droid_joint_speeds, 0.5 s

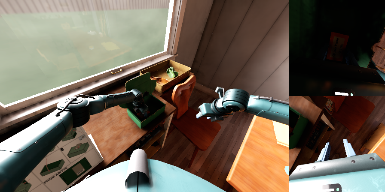R joints 63 77 -77 126 58 -71 59, 416 -323 182, 37 -4 -93, -10 -99 0, 43. L joints 70 2 -101 47 83 -54 -4, 572 -16 29, 16 -19 -97, -79 -62 0, 51. Torso joints 459. Base. Camera 112 -4 614, 74 -3 -67, -4 -100 0

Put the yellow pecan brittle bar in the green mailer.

[0.00, 0.00, 0.00, 0.00, 0.00, 0.00, 0.00, 0.61, 0.05, 0.04, 0.01, 0.10, -0.01, -0.04, 0.05, 0.42, 0.000, 0.000, 0.000, 0.000]
